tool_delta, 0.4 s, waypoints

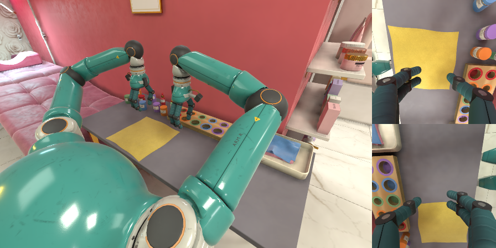R -17 359 567, 0 100 0, -60 0 -80, 49, tips 0 -34 146, 12 33 147, -12 33 147. L -201 360 708, 1 100 0, 61 0 79, 50, tips 0 34 145, 12 -33 147, -12 -33 146. Base. Camera 503, -1 55 83, 100 2 0

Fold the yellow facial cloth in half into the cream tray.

R500500500502500500501t500500500i500500500m500500500 L500500500498500500500t500500500i500500500m500500500 B500556500
